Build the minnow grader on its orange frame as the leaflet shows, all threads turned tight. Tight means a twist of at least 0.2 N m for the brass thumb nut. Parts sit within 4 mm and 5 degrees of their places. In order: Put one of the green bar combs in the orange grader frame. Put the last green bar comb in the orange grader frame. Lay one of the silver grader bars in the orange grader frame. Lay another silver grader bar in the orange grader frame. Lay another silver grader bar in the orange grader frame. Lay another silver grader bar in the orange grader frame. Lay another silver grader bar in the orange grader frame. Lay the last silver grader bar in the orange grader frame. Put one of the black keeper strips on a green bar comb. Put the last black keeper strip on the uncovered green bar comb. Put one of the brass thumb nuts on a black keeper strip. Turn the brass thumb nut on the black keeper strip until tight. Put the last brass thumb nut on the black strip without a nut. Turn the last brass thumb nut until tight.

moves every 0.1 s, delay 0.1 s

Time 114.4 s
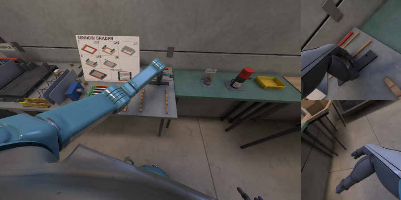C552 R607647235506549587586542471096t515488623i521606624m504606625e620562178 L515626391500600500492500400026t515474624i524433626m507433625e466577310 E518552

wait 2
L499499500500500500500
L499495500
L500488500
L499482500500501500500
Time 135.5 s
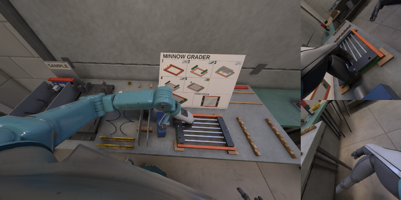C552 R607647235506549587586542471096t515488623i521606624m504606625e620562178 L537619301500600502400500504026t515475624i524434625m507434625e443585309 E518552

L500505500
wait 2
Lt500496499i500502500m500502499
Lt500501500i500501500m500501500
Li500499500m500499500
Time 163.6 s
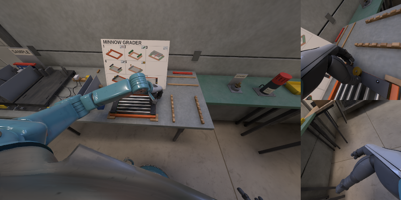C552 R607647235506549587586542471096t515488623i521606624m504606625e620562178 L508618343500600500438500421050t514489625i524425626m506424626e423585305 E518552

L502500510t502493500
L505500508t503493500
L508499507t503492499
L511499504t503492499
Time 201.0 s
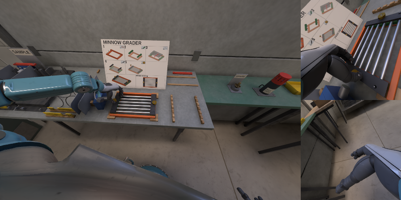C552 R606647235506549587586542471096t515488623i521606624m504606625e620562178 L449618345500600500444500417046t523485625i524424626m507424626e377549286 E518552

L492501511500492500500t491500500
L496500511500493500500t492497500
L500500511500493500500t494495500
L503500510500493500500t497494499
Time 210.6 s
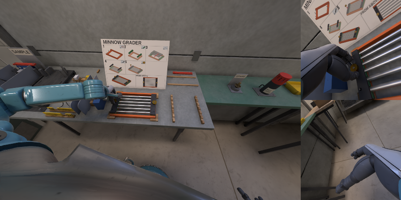C552 R606647235506549587586542471096t515488623i521606624m504606625e620562178 L445618342500600500520500402022t515474625i524437627m507437626e383559290 E518552

Lt500498499i500505498m500502499
Lt501488497i499510497m499505497
Lt502481494i498514496m499509495
Lt502479493i497514496m499510495
Lt502482495i497512497m500508497
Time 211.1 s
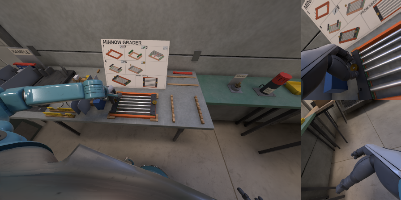C552 R606647235506549587586542471096t515488623i521606624m504606625e620562178 L445618342500600500520500402018t515472624i525439625m506440625e383559290 E518552

L501500500500504500500
L501500500500511500500
L500500499500517500500
L500500499500522500500t502480493i498514495m499508496
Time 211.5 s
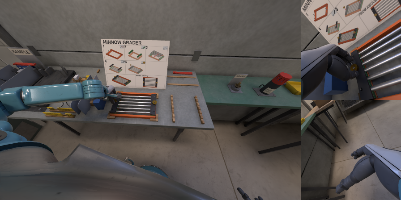C552 R607647235506549587586542471096t515488623i521606624m504606625e620562178 L446618342500600500513500401017t515472624i524439626m507440625e382557290 E518552

L501500499500525500500t501477492i498515494m499509496
L501500499499526500500t499475491i497517494
L501500499499526500500t497475491i497519493
L500500500500526500500
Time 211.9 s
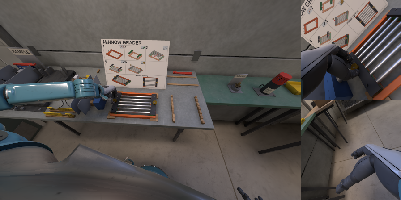C552 R607647235506549587586542471096t515488623i521606624m504606625e620562178 L446618342499600500479500402016t520471624i525437626m506442624e377551285 E518552

L500500500500523499500t494477491
L501500499500519499500
L501500499500512500500t492477492
hold
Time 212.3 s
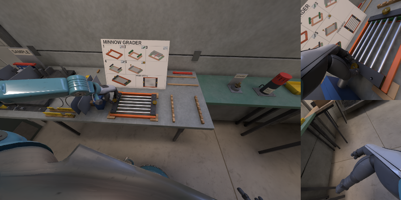C552 R607647235506549587586542471096t515488623i521606624m504606625e620562178 L445619342500600500449500414014t522470624i526438626m505443624e375546283 E518552

Lt491477492
hold
Lt496480493i496517494m500506497
Lt495491498i498508498m500503499
Lt500501500i500499500m500499500
hold
Lt500502500i500498500m500498500
Lt499502500m500497500
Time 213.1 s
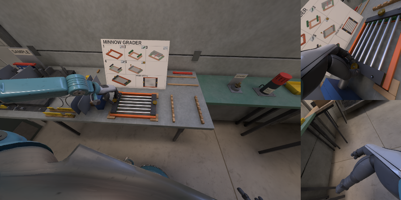C552 R607647235506549587586542471096t515488623i521606624m504606625e620562178 L446619342500600500445500416019t523472624i526435627m505442624e375546283 E518552

Lt499504500i500497499m500495500
Lt496507500i499492499m501487501
Lt495505500i498493499m501486501
Lt495502500i498496499m502488500
Lt496500500m501497500
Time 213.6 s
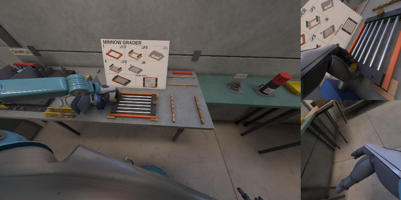C552 R606647235506549587586542471096t515488623i521606624m504606625e620562178 L446619342500600500445500416034t519478624i524428626m505429625e375546283 E518552

L500500500500490500500i500501500m501502500
L501500500500476500500i500501500
L501499500500477500500
hold
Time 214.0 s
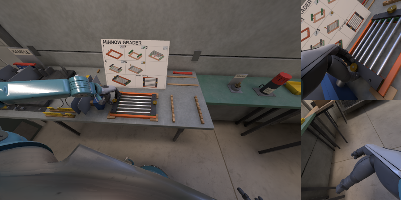C552 R606647235506549587586542471096t515488623i521606624m504606625e620562178 L446619342500600500464500407034t516477624i524429625m507429625e376548284 E518552

hold
L500500500500500500500
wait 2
Lt499496500i500504500m500504500
hold
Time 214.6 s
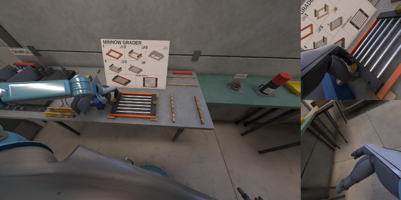C552 R606647235506549587586542471096t515488623i521606624m504606625e620562178 L446618342500600500468500405033t516477624i524429625m507429625e377549284 E518552

Lt500496500i500504500m500505500
Lt500496500i500504500m500505500
Lt500496500i500504500m500505500
Li500504500m500505500
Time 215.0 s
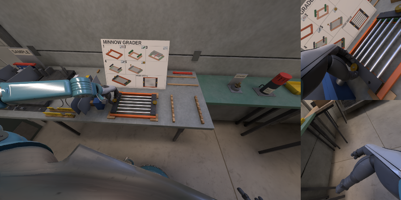C552 R606647235506549587586542471096t515488623i521606624m504606625e620562178 L446618342500600500468500405023t515473624i524434625m507435625e377549284 E518552

Lt500501500i500499500m500505500
Lt501493498i499503499m500503499
Lt501483495i499508498m499506497
Lt502482495i499509498
L501500500500505500500t501485496i499508498
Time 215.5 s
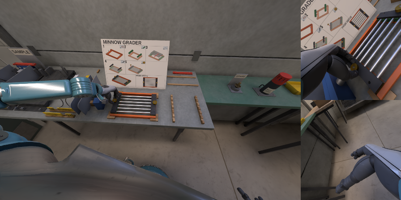C552 R606647235506549587586542471096t515488623i521606624m504606625e620562178 L446618342500600500468500405019t515471624i524435625m506438625e377549284 E518552

L501500501500511500500t501483495i498509497m500506497
L501500501500518500500
L500500500500523500500t501482494m500507497
L500500499500526500500t500479493i499510497m500507497
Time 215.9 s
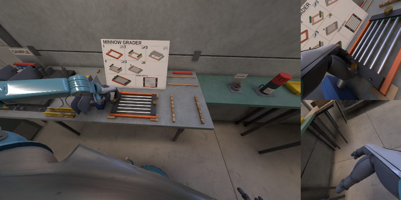C552 R607647235506549587586542471096t515488623i521606624m504606625e620562178 L446618342499600500451499413018t517470624i523436625m506439624e376547284 E518552

L501500499500528500500t498477491i499513496m500508496
L501500500500530500500
L502500500500530500500t495477492
L503500498499529500500t498479492i498514495
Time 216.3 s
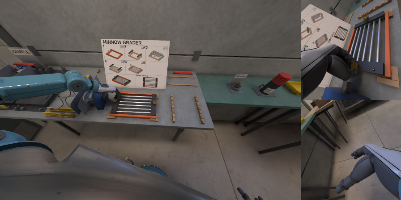C552 R607647235506549587586542471096t515488623i521606624m504606625e620562178 L446619342499600500421499439015t517468623i524435625m506441623e376546283 E518552

L503500498499528500500i498515495m500505498
L503500497500525500500
L503499496500521500500
L503499496499514500500t495479492m501502499
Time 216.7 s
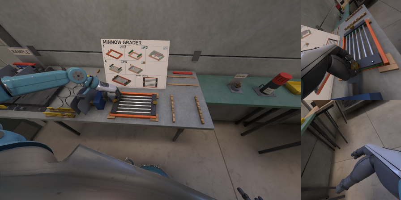C552 R607647235506549587586542471096t515488623i521606624m504606625e620562177 L446619343500600501404500471015t519468623i524434625m505443623e378549286 E518552

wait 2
Lt496481493i498515496
Lt497491497i499507498m500501499
Lt500501500i501500500m499500500
Li501499500m500499500
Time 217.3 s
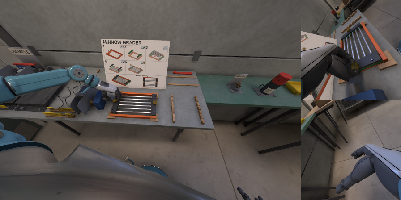C552 R607647235506549587586542471096t515488623i521606624m504606625e620562177 L446618343500600500402500478016t519469624i523433626m506443623e379550287 E518552

Lt499501500i500498500m500498500
Lt499501500i500498500m501497500
Lt500503500i500496500m500496500
Lt498507500i500495500m501488501
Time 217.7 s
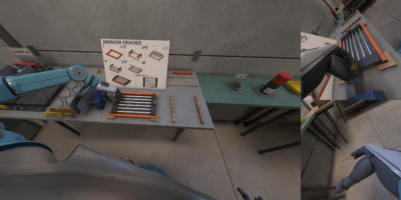C552 R607647235506549587586542471096t515488623i521606624m504606625e620562178 L446618342500600500402500479021t519472624i524431626m506440624e379551287 E518552

Lt496508500i500497500m501486501
Lt497505500i500499500m501486501
Lt498501501i500501500m500496501
L499495500t499499500m500501500
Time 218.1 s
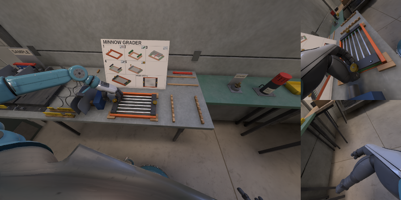C552 R606647235506549587586542471096t515488623i521606624m504606625e620562178 L446618342500600500402500480038t516479624i524427626m507425625e379551287 E518552

L499486500m500503500
L497475501501498500500
L493467503503495501500
L487469505505491501500
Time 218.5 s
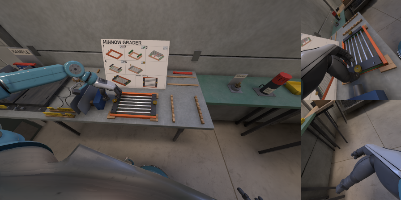C552 R606647235506549587586542471096t515488623i521606624m504606625e620562178 L445611342500600501403500478035t515478624i524428626m506428625e377548286 E518552

L481477508507487501500
L478484509508484501500
L477486509509483501500
L477486509509483500500
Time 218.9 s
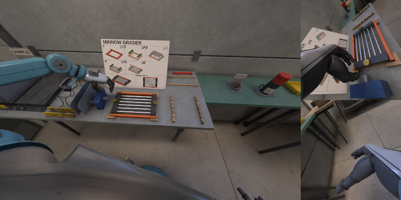C552 R607647235506549587586542471096t515488623i521606624m504606625e620562178 L437601346497599511409501459035t515478624i524428626m506428625e373539280 E518552

L477485509509484500500
L477485510509484499500e495484481
L476485510509483499500
L476485510508483498500
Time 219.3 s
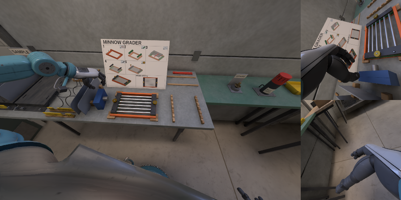C552 R606647235506549587586542471096t515488623i521606624m504606625e620562178 L427595351493597523422509439035t515478624i524428626m506428625e371530271 E518552

L476485510508483498500
L476485510508483497500
L476485510508483497500
L475484511508483497500
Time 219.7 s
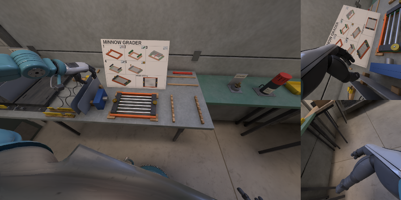C552 R606647235506549587586542471096t515488623i521606624m504606625e620562178 L417589355489594532440519423035t515478624i524428626m506428625e370525265 E518552

L475484511508483496500
L476485511507484496500
L477486510506484496500
L482488508505487497500
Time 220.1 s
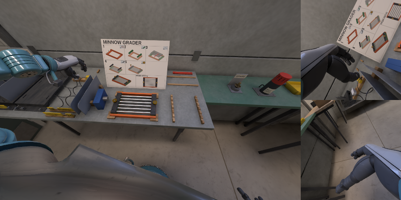C552 R606647235506549587586542471096t515488623i521606624m504606625e620562178 L406582360486591539461531413035t515478624i524428626m506428625e369526260 E518552

L487492505504491498500
L493496503503495499500
hold
hold
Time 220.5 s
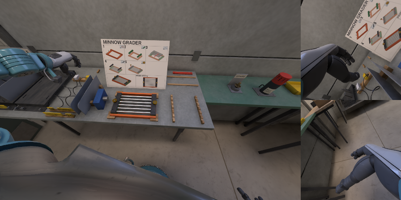C552 R607647235506549587586542471096t515488623i521606624m504606625e620562178 L401579362484589542472537411035t515478624i524428626m506428625e369527258 E518552

L500500500
hold
hold
hold
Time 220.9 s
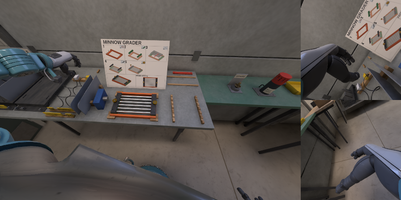C552 R607647235506549587586542471096t515488623i521606624m504606625e620562178 L401579362484589542472537411035t515478624i524428626m506428625e369527258 E518552

hold
hold
hold
hold
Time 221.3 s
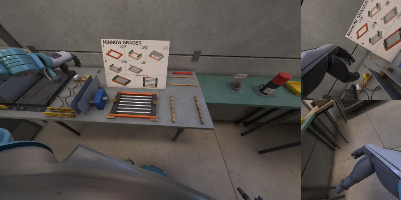C552 R607647235506549587586542471096t515488623i521606624m504606625e620562178 L401579362484589542472537411035t515478624i524428626m506428625e368527258 E518552

done
